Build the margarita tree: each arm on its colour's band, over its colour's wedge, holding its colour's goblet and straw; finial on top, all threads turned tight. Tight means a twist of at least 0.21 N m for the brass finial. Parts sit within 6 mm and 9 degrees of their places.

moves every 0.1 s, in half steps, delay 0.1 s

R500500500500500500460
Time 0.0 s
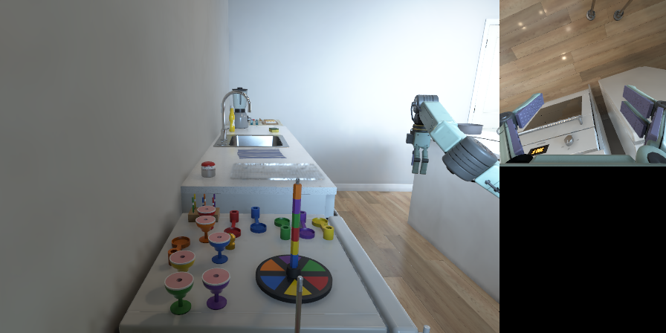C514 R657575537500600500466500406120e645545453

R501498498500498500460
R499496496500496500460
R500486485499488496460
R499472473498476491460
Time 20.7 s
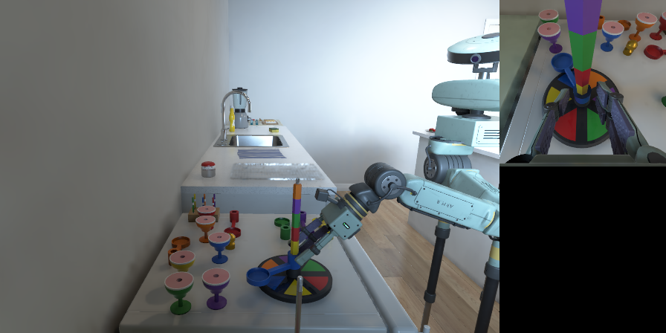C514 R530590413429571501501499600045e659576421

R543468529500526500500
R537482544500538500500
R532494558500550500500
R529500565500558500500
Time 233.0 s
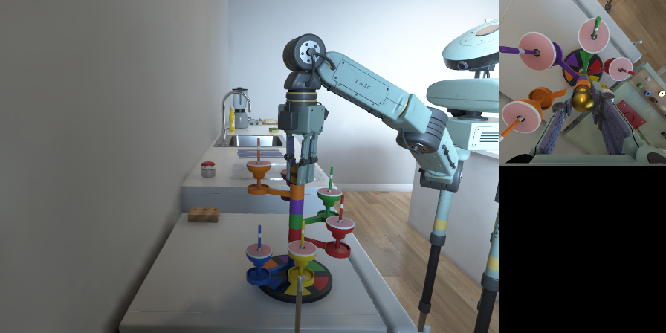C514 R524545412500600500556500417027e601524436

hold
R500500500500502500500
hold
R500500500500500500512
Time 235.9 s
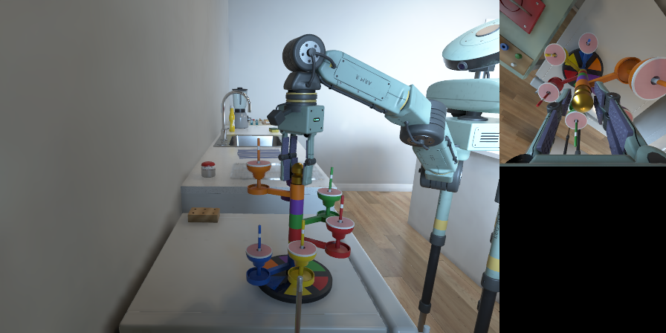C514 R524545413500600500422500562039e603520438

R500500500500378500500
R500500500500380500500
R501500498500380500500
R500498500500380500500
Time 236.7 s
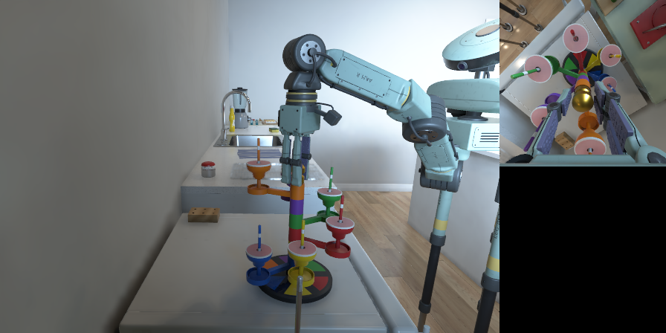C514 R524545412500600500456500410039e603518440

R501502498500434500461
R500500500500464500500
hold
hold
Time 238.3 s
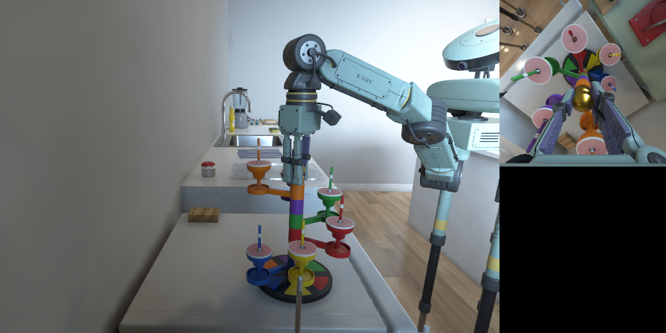C514 R524545412500600500420500440027e603520438

R500500500500622500500
R500500500500618500500
R500500500500618500500
R500500500500618500500
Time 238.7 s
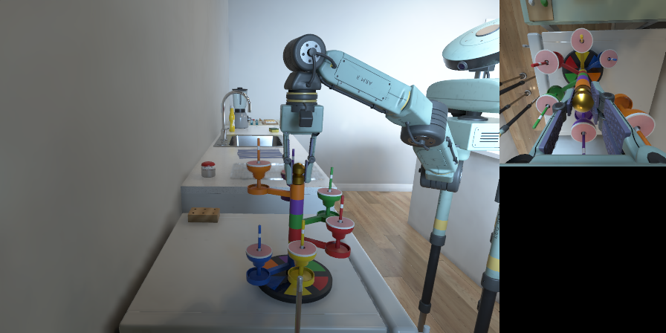C514 R524545412500600500401500515027e603521438

R500500500500620500500
R500500500500620500500
R500500500500618500500
R499500502500620500500
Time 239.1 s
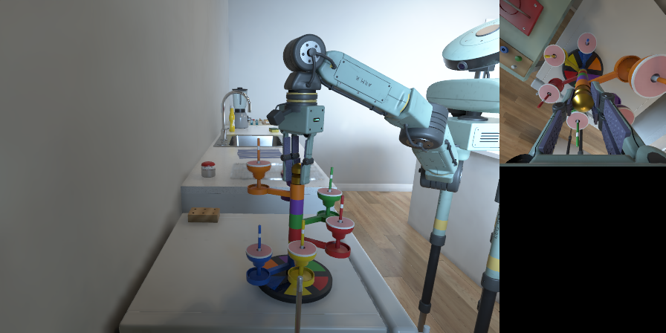C514 R524545412500600500458500591027e602522437

R499500502500622500500
R499500502500622500500
R500500500500618500500
R500500500500622500500
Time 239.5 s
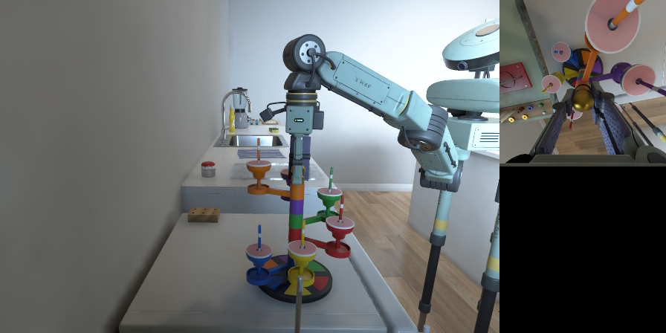C514 R524545412500600500544500590027e602523437

R500500500500620500500
R499500502500620500500
R499500502500618500500
R500500500500620500500
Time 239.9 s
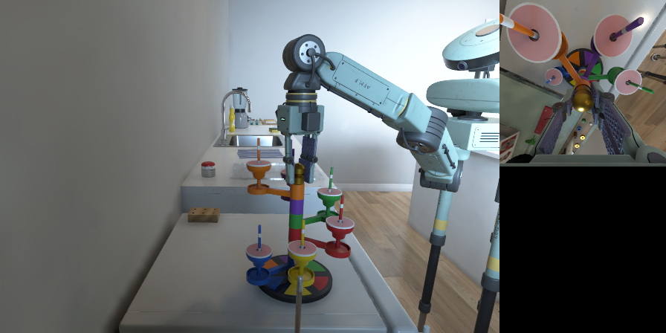C514 R524545412500600500597500523027e601524437

R502500501500620500500
R502500501500618500500
R502500501500614500500e502496501
R500500500500598500500
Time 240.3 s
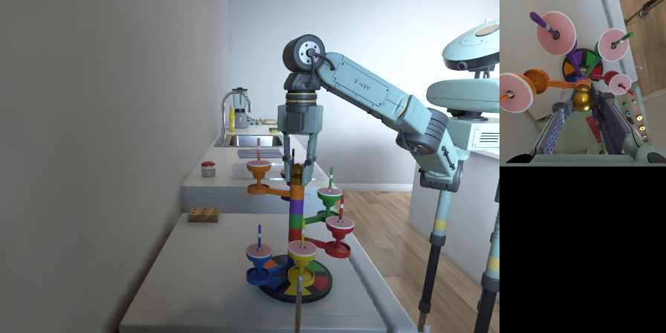C514 R524545412500600500580500440027e601524436

R500500500500572500500
R500500500500538500500
hold
hold
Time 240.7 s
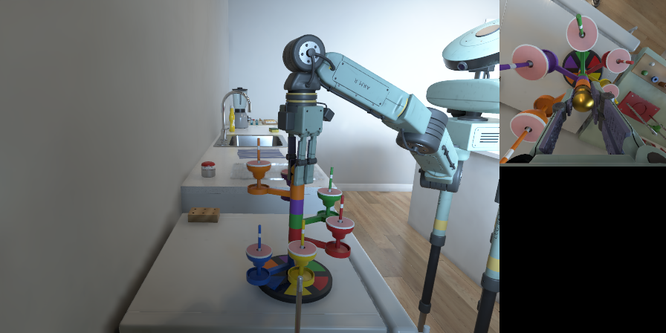C514 R524545412500600500547500412027e601524437

R500500500500500500512
hold
hold
hold
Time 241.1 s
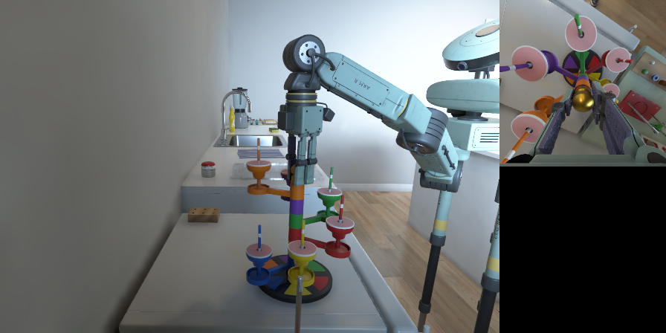C514 R524545412500600500547500412037e601524436

R500500500500496500500
R500500500500476500500
R500500500500448500500
R500500500500418500500
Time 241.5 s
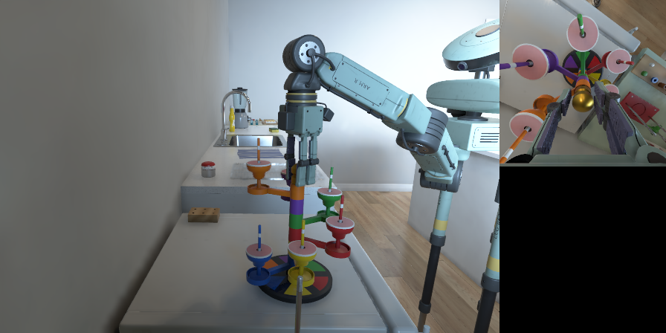C514 R524545412500600500553500415039e601524437

R500500500500394500500
R500500500500384500500
R500500500500380500500
R500500500500380500500
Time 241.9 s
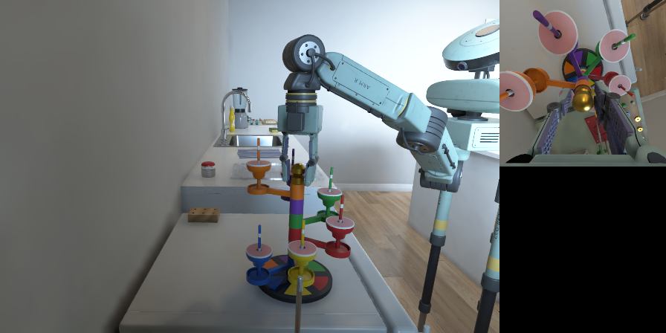C514 R524545412500600500596500471039e601524437

R500500500500382500500
R500500500500382500500
R500500500500380500500
R500500500500380500500
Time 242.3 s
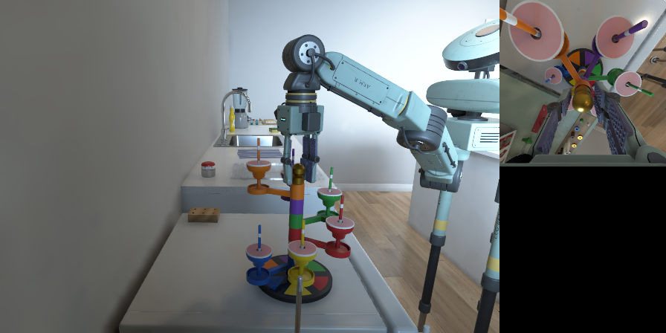C514 R524545412500600500576500565039e602523437

R500500500500380500500
R500500500500382500500
R500500500500380500500e509488503
R500500500500380500500
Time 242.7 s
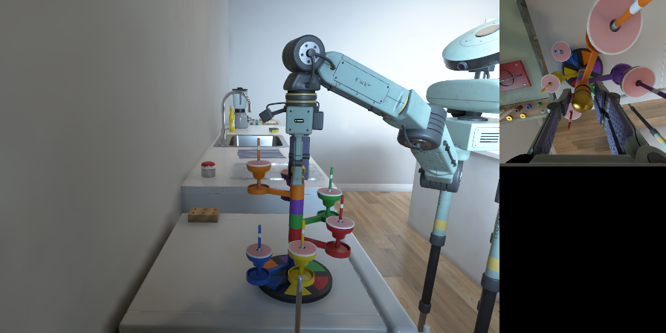C514 R524545413500600500498500600039e602521438

R502498501500380500500
R500500500500380500500
R500500500500378500500
R500500500500382500500
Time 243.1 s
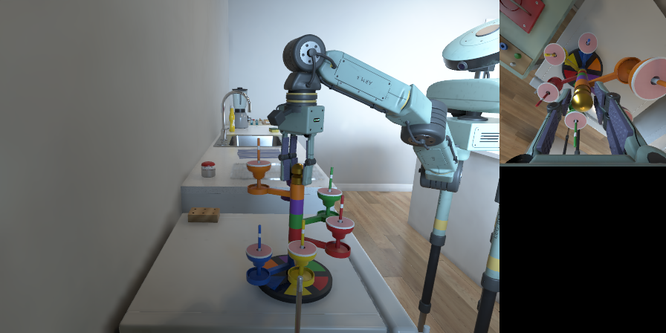C514 R524545412500600500422500562039e603520438

R500500500500380500500
R501500498500380500500
R500500500500380500500
R500500500500382500500
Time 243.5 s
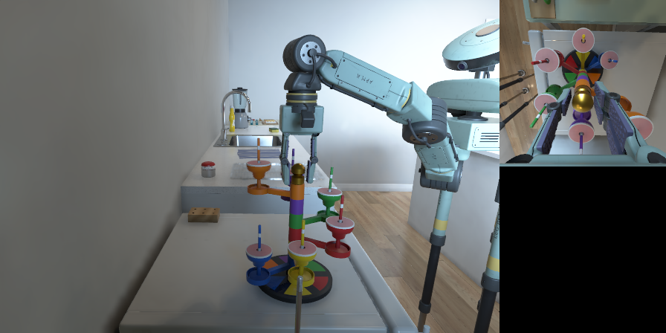C514 R524545412500600500403500477039e604518439

R500500500501382498500
R500500500501382498500e497504503
R499500502500384500500
R500500500500408500500
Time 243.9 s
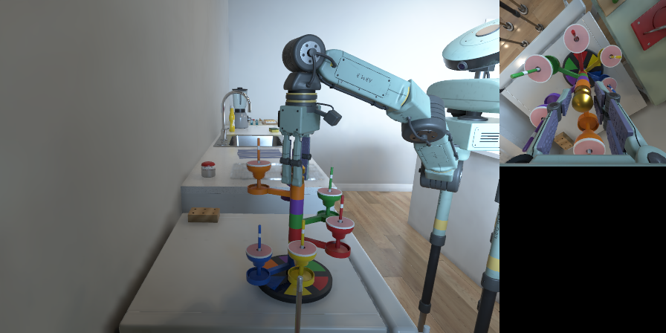C514 R524545413500600500456500410039e603518439

R500500500500432500461
R500500500500462500500
hold
hold
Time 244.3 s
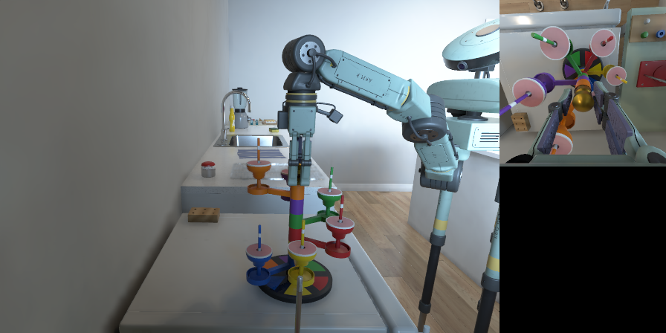C514 R524545413500600500496500400033e603518440

hold
hold
hold
hold
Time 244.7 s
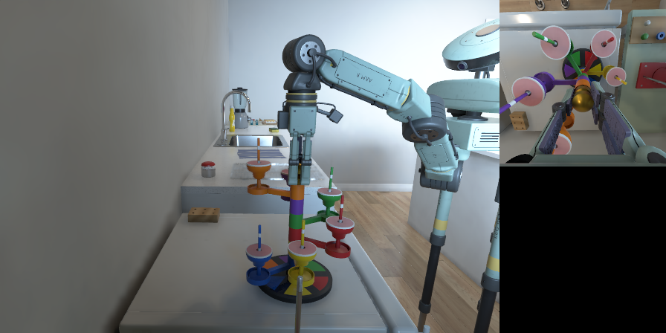C514 R524545412500600500496500400027e603518440

R500500500500504500500
R500500500500524500500
R500500500500550500500
R500500500500582500500
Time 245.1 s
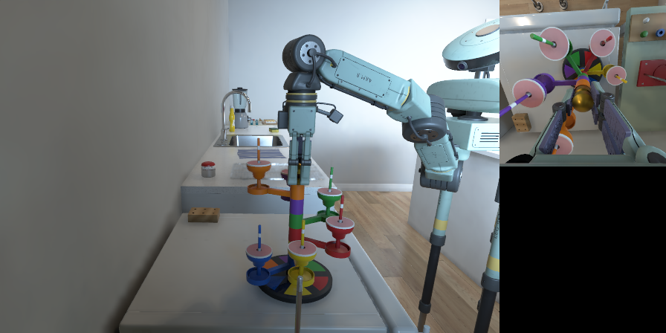C514 R524545412500600500489500401027e603518440

R500500500500608500500
R500500500500616500500
R500500500500620500500
R500500500500618500500
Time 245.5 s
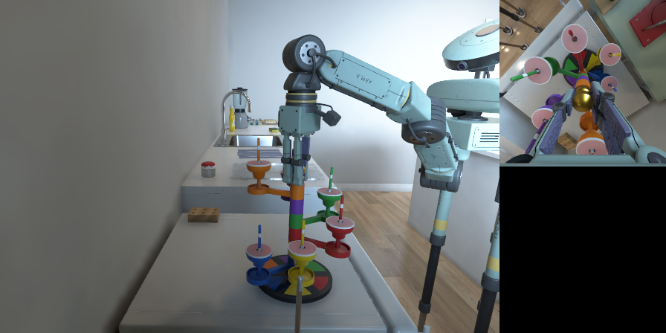C514 R524545412500600500426500433027e603519439

R500500500500618500500
R500500500500622500500
R500500500500620500500
R500500500500620500500
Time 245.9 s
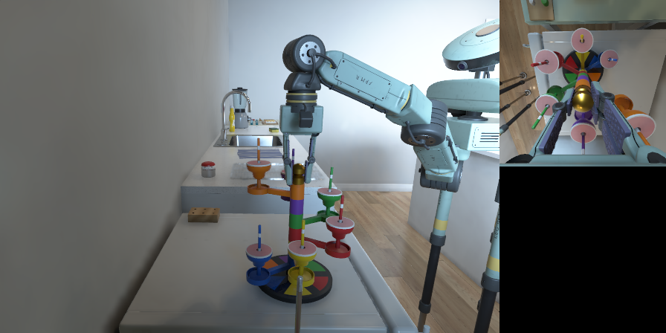C514 R524545412500600500403500525027e603521438

R500500500500620500500
R500500500500620500500
R500500500500622500500
R500500500500620500500
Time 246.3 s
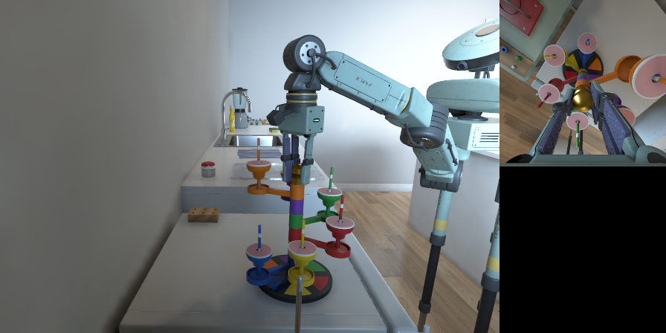C514 R524545412500600500449500586027e603522437

R499500502500620500500
R499500502500620500500
R499500502500622500500
R500500500500622500500
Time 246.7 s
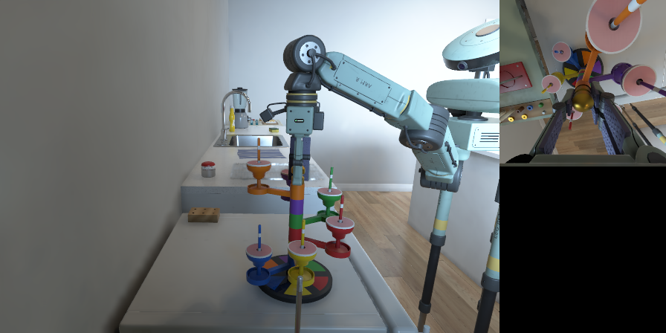C514 R524545412500600500533500595027e602523437

R500500500500622500500
R499500502500620500500
R499500502500618500500
R499500502500622500500
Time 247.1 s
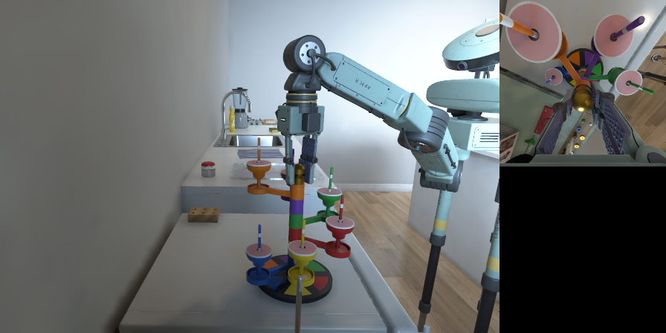C514 R524545412500600500597500523027e602524436

R502500501500618500500
R502500501500620500500
R502500501500614500500
R502500501500594500500
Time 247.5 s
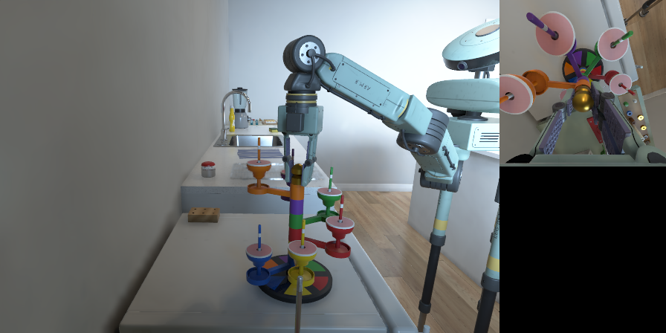C514 R524545412500600500579500439027e601525436

R500500500500568500500
R500500500500536500500e504494501
hold
R502500501500502500500
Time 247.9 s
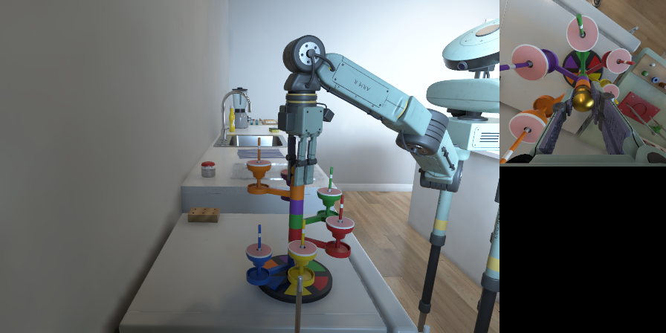C514 R524545412500600500547500412027e602524436

hold
hold
R500500500500500500512
hold
hold
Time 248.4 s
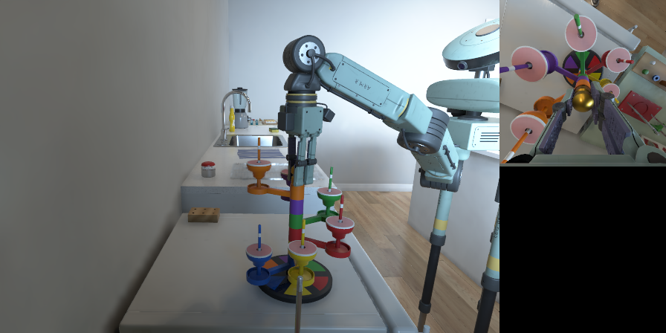C514 R524545412500600500547500412030e602524436

hold
R500500500500496500500
R500500500500476500500
R500500500500448500500
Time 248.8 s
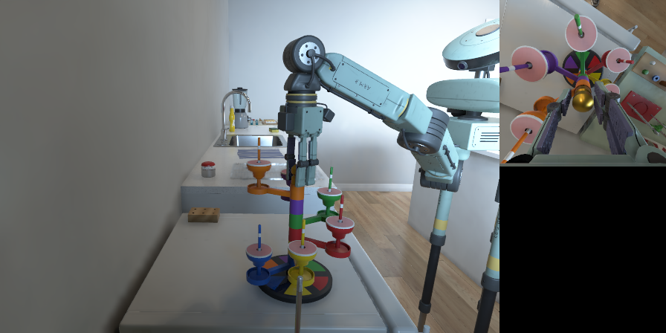C514 R524545412500600500549500413039e602524436

R500500500500416500500
R500500500500394500500
R500500500500386500500
R500500500500382500500
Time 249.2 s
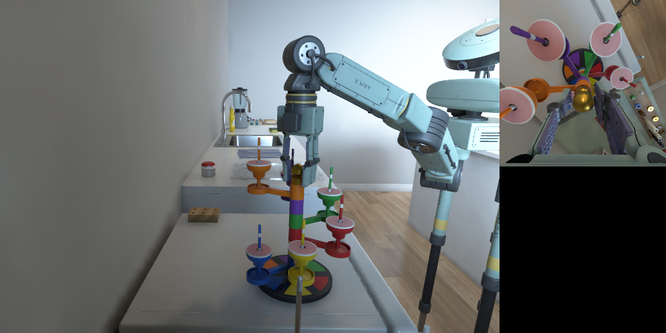C514 R524545413500600500592500461039e602523436

R500500500500380500500
R500500500500380500500
R500500500500380500500
R501500498500380500500
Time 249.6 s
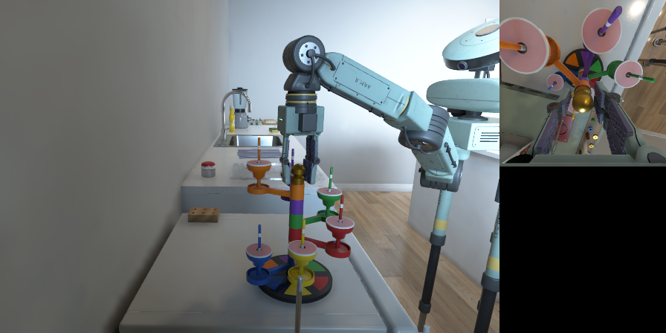C514 R524545413500600500588500547039e602523437

R501500498500382500500
R500500500500380500500
R499500502500380500500
R500498500500380500500
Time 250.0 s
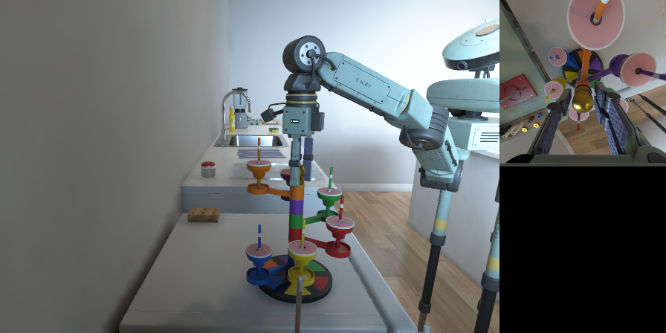C514 R524546412500600500530500595039e602522437

R500500500500380500500
R500500500500382500500
R500500500500382500500
R500500500500378500500
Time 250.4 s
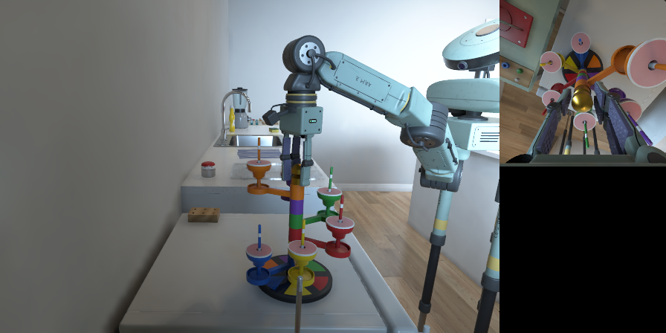C514 R524545412500600500437500578039e603521437

R500500500500380500500
R500500500500380500500
R502500501500380500500
R502500501500378500500
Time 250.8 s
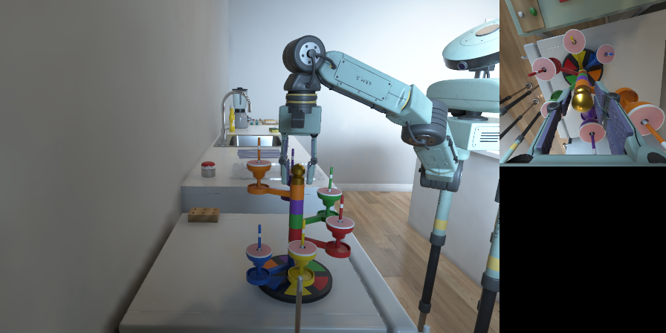C514 R524545412500600500401500512039e603520438

R500500500500380500500
R498500499500380500500
R500500500500382500500
R500498500500384500500
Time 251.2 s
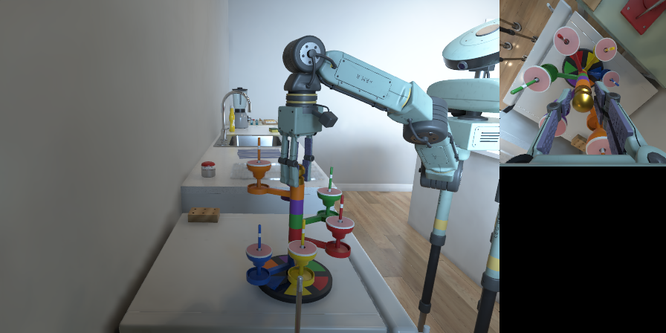C514 R524545412500600500437500423039e604518439

R500498500500404500500
R500500500500430500461
R500502500500464500500e499506497
hold
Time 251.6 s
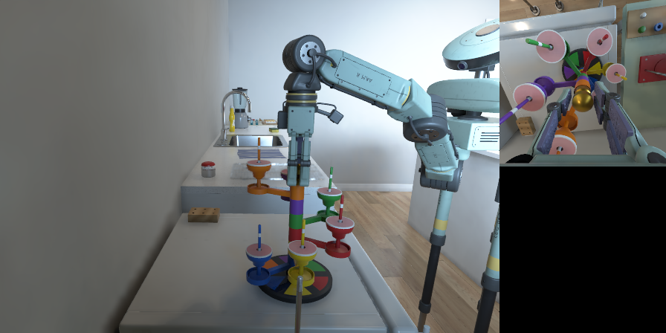C514 R524545412500600500495500400036e604518439

hold
hold
hold
hold
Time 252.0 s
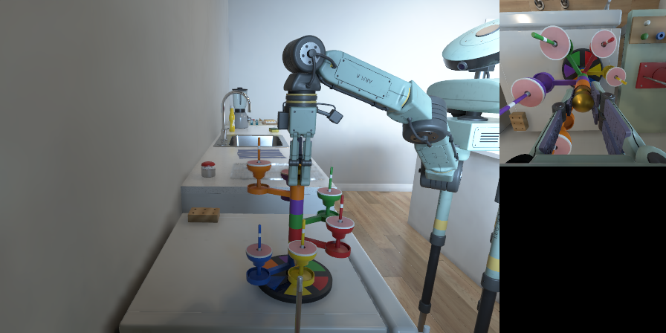C514 R524545412500600500496500400027e603518439

hold
R500500500500504500500
R500500500500524500500
R500500500500550500500
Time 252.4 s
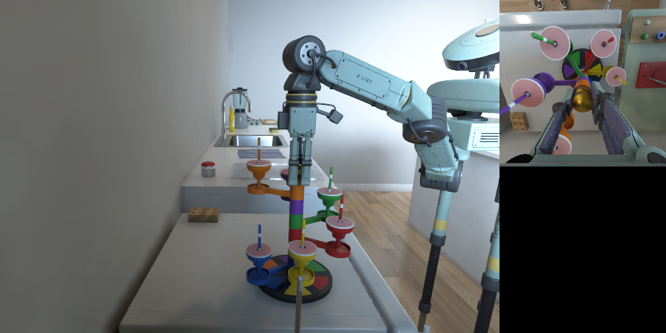C514 R524545412500600500493500400027e604519439

R500500500500582500500
R500500500500608500500
R500500500500618500500
R500500500500618500500
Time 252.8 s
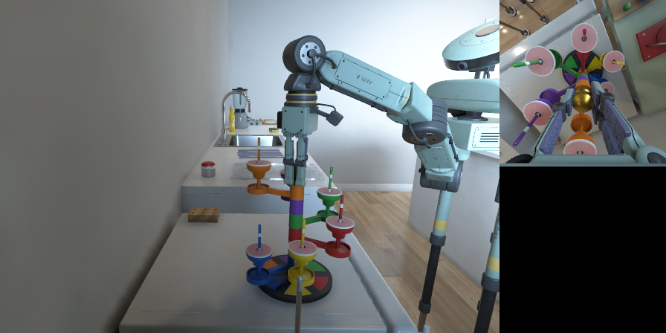C514 R524545412500600500434500425027e603520438

R500500500500620500500
R500500500500622500500
R500500500500620500500
R500500500500618500500
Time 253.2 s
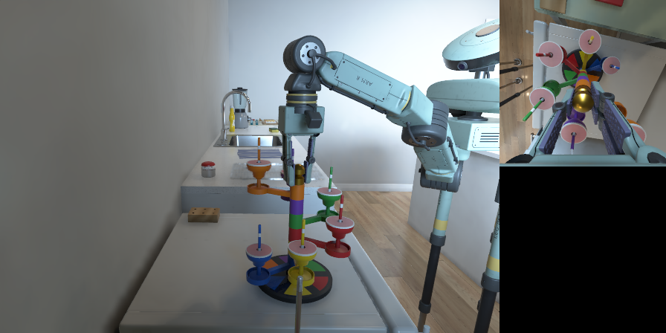C514 R524545412500600500400500493027e603521437

R500500500500620500500
R500500500500620500500
R499500502500618500500
R499500502500622500500
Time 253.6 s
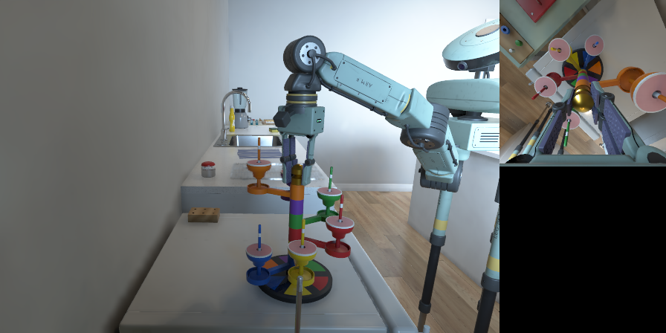C514 R524546412500600500439500579027e603522437

R500500500500620500500
R500500500500620500500
R500500500500622500500
R500500500500620500500
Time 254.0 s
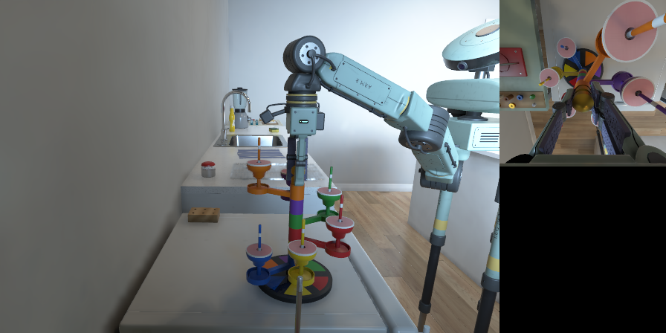C514 R524546412500600500523500597027e602523436

R500500500500620500500
R500500500500620500500
R500500500500622500500
R500500500500620500500
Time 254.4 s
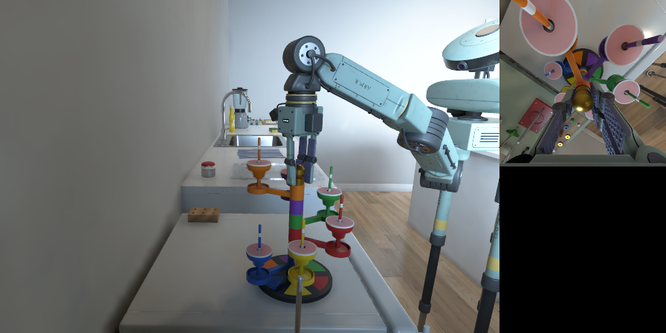C514 R524546412500600500590500544027e602524436

R500500500500620500500
R500500500500622500500
R500500500500620500500
R500500500500614500500e504496500
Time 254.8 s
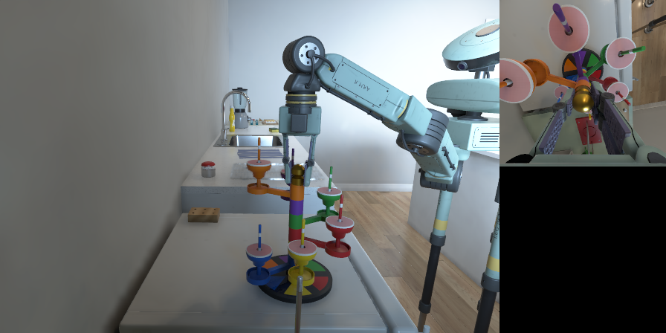C514 R524546412500600500591500458027e601525436

R500500500500596500500
R500500500500570500500
R500500500500542500500
hold
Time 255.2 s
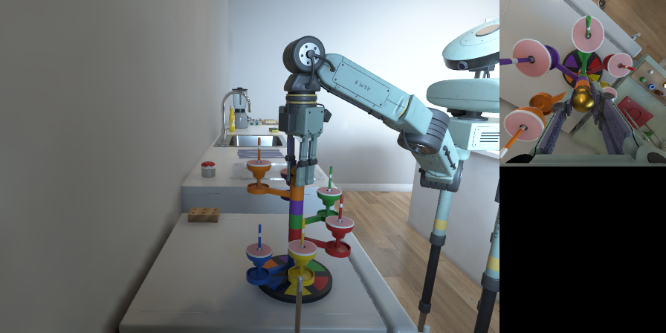C514 R524546412500600500553500415028e602524436

hold
hold
R500500500500502500512
hold
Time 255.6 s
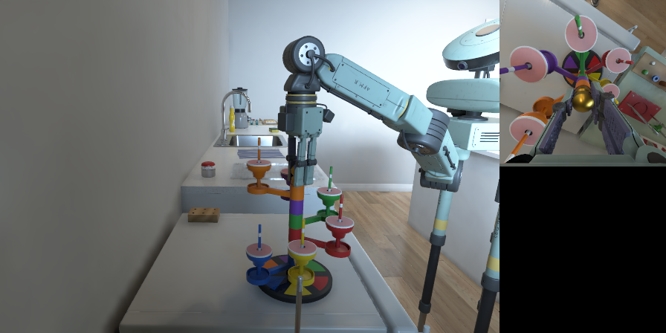C514 R524546412500600500547500412027e602525436

hold
hold
hold
hold
R500500500500486500500
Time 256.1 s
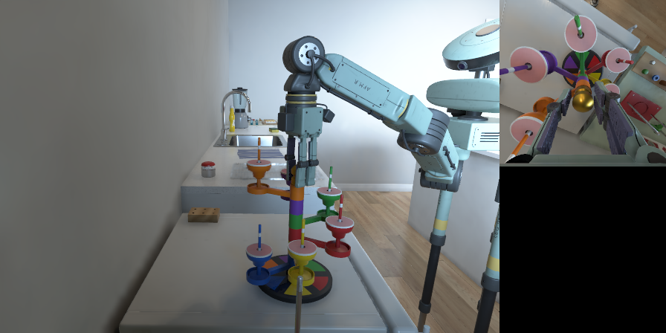C514 R524546412500600500547500411039e602525436

R500500500500464500500
R500500500500434500500
R500500500500406500500
R500500500500390500500
